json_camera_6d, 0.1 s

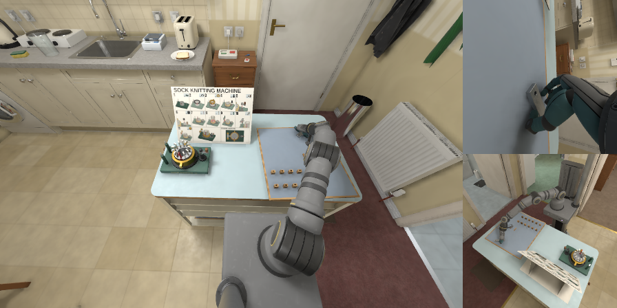R 427 -124 941, 38 29 88, -60 -65 47, 21, tips 14 16 91, 14 63 92, 6 36 63. Base. Camera 699, 0 -58 -81
{"arm": {"position": [0.427, -0.124, 0.941], "rotation": [-0.706, 0.704, 0.076, -0.598, -0.650, 0.470], "gripper": 0.021, "thumb": [0.014, 0.016, 0.091], "index": [0.014, 0.063, 0.092], "middle": [0.006, 0.036, 0.063]}, "base": [0.000, 0.000, 0.000]}

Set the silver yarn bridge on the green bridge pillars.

{"arm": {"position": [0.427, -0.123, 0.942], "rotation": [-0.705, 0.705, 0.074, -0.599, -0.648, 0.471], "gripper": 0.013, "thumb": [0.014, 0.022, 0.091], "index": [0.014, 0.058, 0.092], "middle": [0.006, 0.036, 0.062]}, "base": [0.000, 0.000, 0.000]}
